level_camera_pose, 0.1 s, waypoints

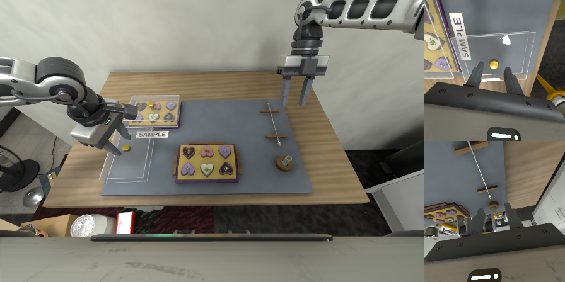R 238 342 351, 1 87 -50, 100 0 1, 44. L -254 390 234, 0 100 1, -24 1 -97, 44. Base. Head 0 58. Camera 478, 0 85 53, 100 0 0
R560586338501587450600500501044 L437597309500600501476501403044 B500500500 E500500

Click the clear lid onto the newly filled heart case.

R560585338500587450600500501044 L437603309499600500475499403044 E496498
